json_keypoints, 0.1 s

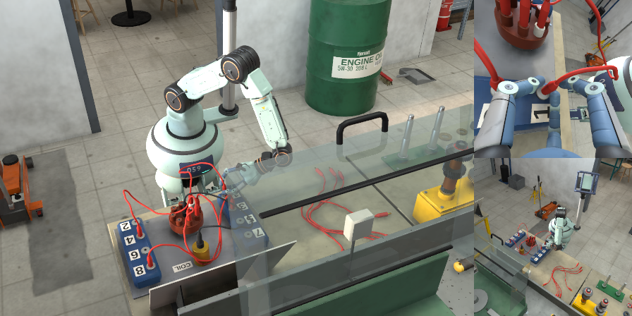R 319 30 103, -28 -78 -56, -94 34 -1, 21, tips 0 -23 147, 16 9 144, -10 10 142. Base. Camera 1617 -423 1280, -74 29 -60, 38 92 -3
{"arm": {"points": [352.7, 123.1, 170.8, 338.8, 22.7, 103.2, 299.8, 36.8, 103.0], "thumb": [0.0, -23.3, 146.8], "index": [15.8, 9.5, 144.5], "middle": [-10.3, 10.2, 142.1]}, "base": [0.0, 0.0, 0.000]}

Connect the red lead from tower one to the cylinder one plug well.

{"arm": {"points": [349.0, 111.9, 185.9, 340.0, 22.0, 104.0, 299.1, 36.8, 103.8], "thumb": [0.0, -23.9, 146.9], "index": [17.6, 10.6, 145.0], "middle": [-13.5, 10.8, 143.1]}}
